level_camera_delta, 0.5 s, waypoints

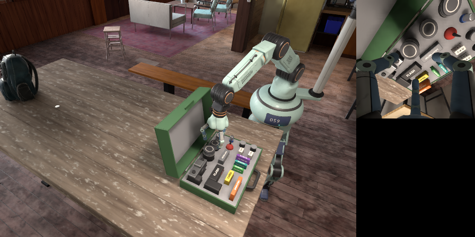R 186 746 822, -1 100 -1, 96 1 -28, 77, tips 0 -47 146, 40 23 146, -40 23 146. Base. Camera 921, 1 60 80, 100 -1 0

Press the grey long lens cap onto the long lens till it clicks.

R556459463500500500501t500500500i500500500m500501500 B500500500
